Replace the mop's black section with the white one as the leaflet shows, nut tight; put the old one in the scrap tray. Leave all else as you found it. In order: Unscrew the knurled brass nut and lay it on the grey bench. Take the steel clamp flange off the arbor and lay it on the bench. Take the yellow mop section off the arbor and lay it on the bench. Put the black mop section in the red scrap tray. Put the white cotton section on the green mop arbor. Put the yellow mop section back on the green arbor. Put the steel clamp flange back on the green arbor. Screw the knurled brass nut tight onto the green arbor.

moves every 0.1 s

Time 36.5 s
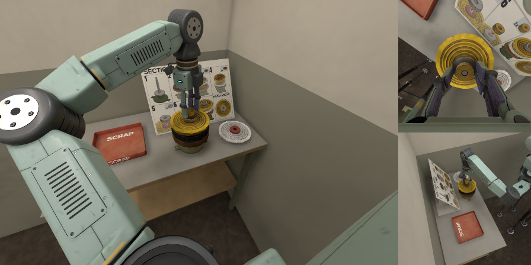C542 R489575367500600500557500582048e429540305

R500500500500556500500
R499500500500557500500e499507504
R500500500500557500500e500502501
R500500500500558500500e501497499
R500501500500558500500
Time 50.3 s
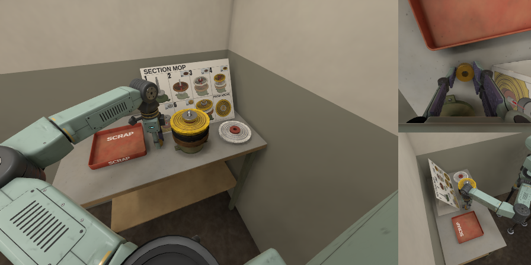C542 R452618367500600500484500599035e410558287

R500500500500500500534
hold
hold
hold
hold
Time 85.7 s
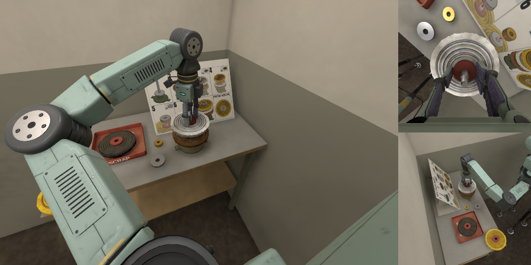C542 R489586367500600500536500593048e426550307

R500516500e497501497
R500508500
hold
hold
R500501500500500500518
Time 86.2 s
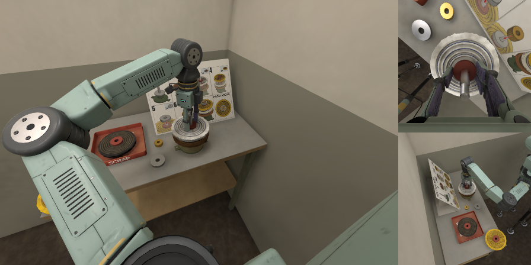C542 R489590367500600500536500593048e425550307

hold
hold
hold
hold
hold
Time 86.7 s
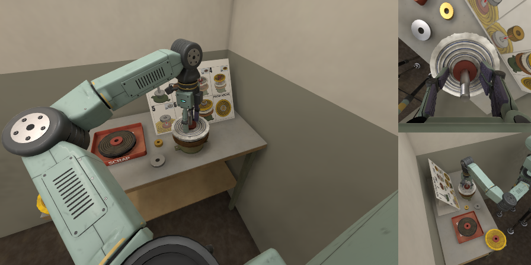C542 R489590367500600500536500593066e425550306

R500493500
R500480500
R500466500
R501458500
R496461498
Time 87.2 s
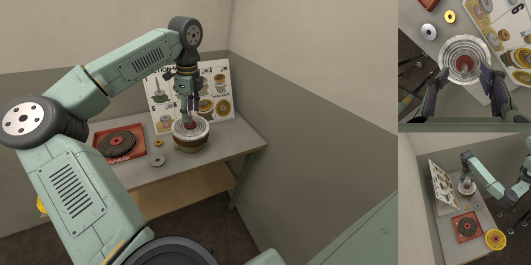C542 R489576367500600500536500593066e428544306

R488470493
R474479487503500501500
R461486481510500502500e470502462
R453491476515500503500e462508450
R450494475517500504500e463512444
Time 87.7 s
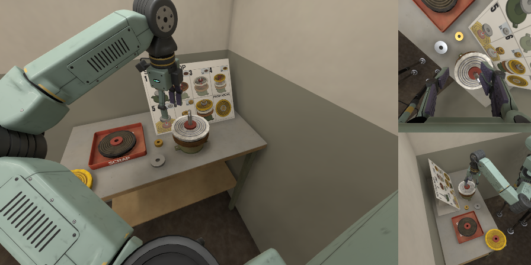C542 R471567358497599516536486592066e418542291

R451495475516500507500e468513443
R449497475516499509500e474507435
R450497475515499510500e481502431
R449498474514499512500
R449499474512499514500
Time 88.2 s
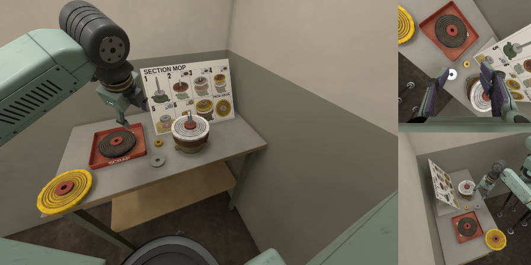C542 R447566346483590541539468586066e405547258

R449500475511498515500
R449500474507497514500
R449502473501497511500e503508450
R450505473493497506500e508496457
R452508473486497500500e508493472
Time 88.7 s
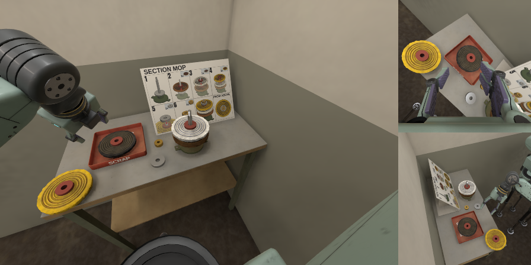C542 R418567331463582544542473587066e404553231

R453512473483498495500e508491479
R453516474483498492500e508490483
R455521474484498491500e504498489
R458528476485499489500e500505494
R463535479487500488500e502500495
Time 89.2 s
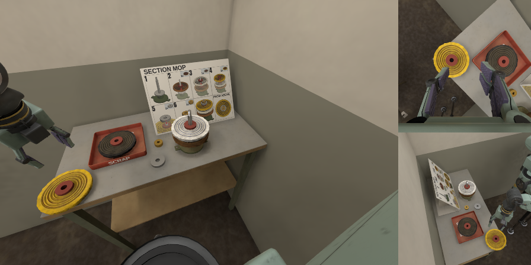C542 R395578318478596517537492592066e407552224

R469541482488499487500e500502498
R477547486489499486500
R487551492490500486500e493513509
R494545496493500489500e496506507
R498533497496500495500e498503504
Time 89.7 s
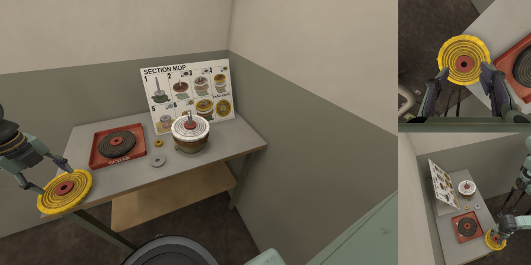C542 R386600313499600501536499593066e405555225

R500518499
hold
hold
hold
R500509500
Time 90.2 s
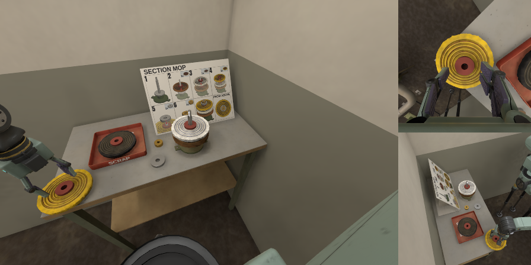C542 R386605313500600500536500593066e405556225

R500518500
R500520500
R500514500
R500508500
hold
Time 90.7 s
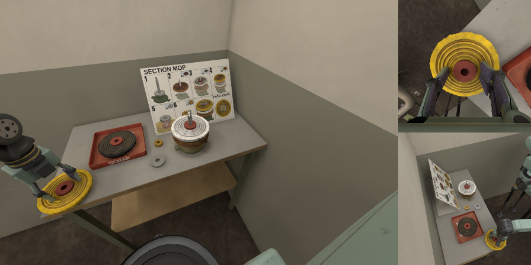C542 R386612313500600500536500593066e404560225

hold
hold
R500500500500500500476
hold
hold
hold
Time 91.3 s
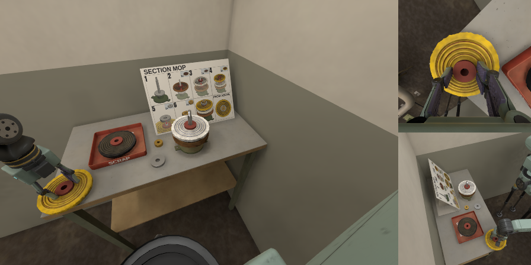C542 R386612313500600500536500593051e404560225

hold
hold
hold
hold
R500493500500500500490
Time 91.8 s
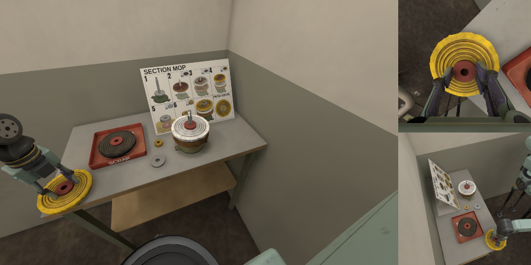C542 R386612313500600500536500593048e404560225

R500482500
R500474500
R500472500
R500479500
hold
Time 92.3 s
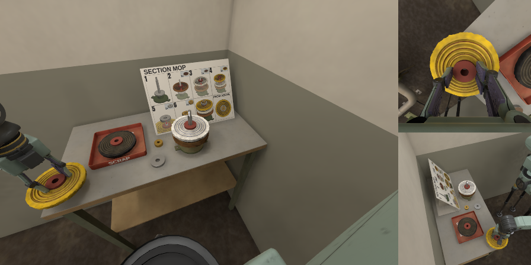C542 R386601313500600500536500593048e405555226

hold
hold
hold
hold
R500485500
R501470500
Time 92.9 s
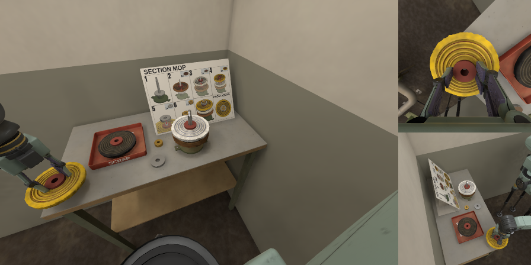C542 R386599313500600500536500593048e406553226

R504455502
R509449505
R518448510
R526453514
R535459519e505480521
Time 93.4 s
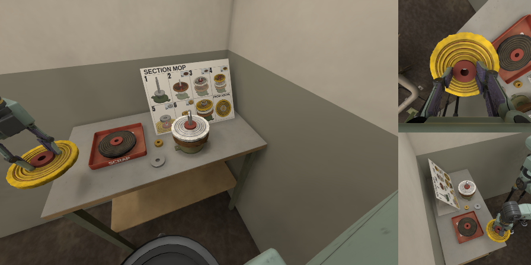C542 R393574317500600500536500593048e409540232

R540467521e502487524
R545474524e501490527
R547481525e502490527
R549486527e504489529
R551489527
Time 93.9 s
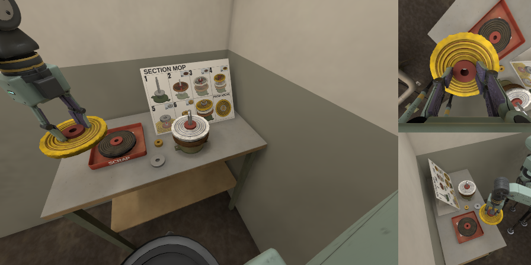C542 R416561329499600500536500593048e410534245

R551493527
R550496527e508488531
R551498528e503500539
R550499527e504501540
R550501527e509498539
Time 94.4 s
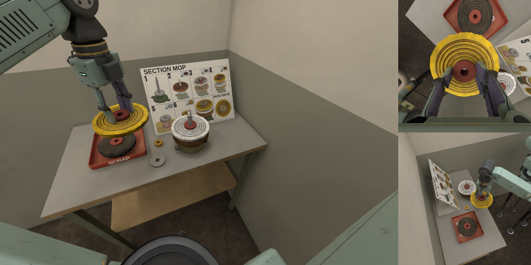C542 R441559341499600500536501593048e414530264

R552500528e511501544
R551501527e514502545
R550502527e518499542
R551502528e520504546
R551502527e522505545
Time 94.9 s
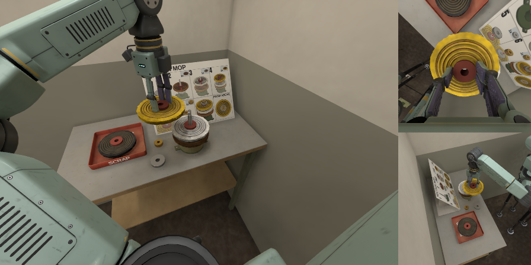C542 R470560357499600499536501593048e423530287

R549505526e525502540
R543506523
R531509516
R515511509
R504512503
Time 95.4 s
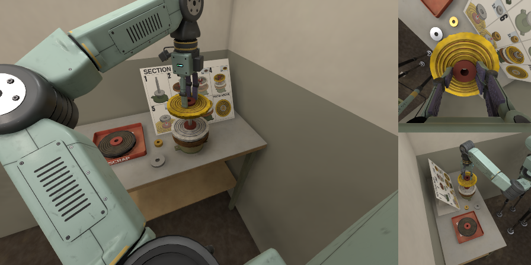C542 R489564367499600500536501593048e433530302

R500511501
R500507500
hold
hold
hold
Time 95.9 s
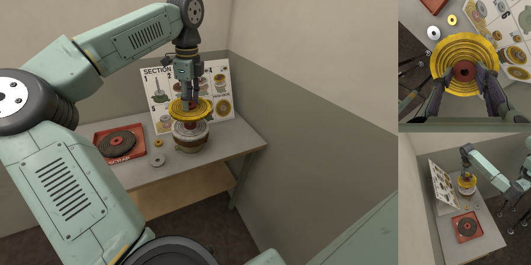C542 R489567367500600500536500593048e432532302

R499510500
R500522500
R500531500
R500530500
R500524500
